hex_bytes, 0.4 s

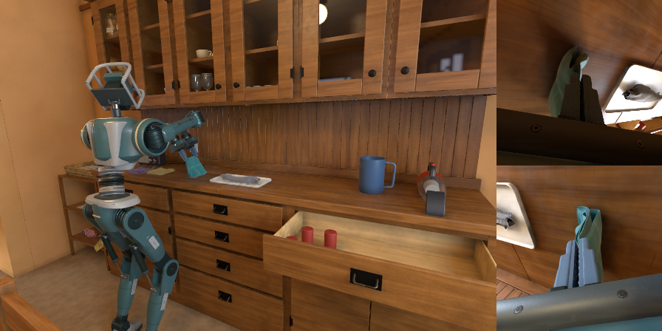R -415 291 1725, 45 89 -9, -84 45 30, 3. L -369 290 1840, 43 89 -16, 83 -46 -31, 2. Base. Camera 599, -1 20 98, 100 3 0

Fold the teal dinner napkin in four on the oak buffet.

7FBA5C7EF7987FE813FB77FF5A97F586D7FB80BFCD800800800
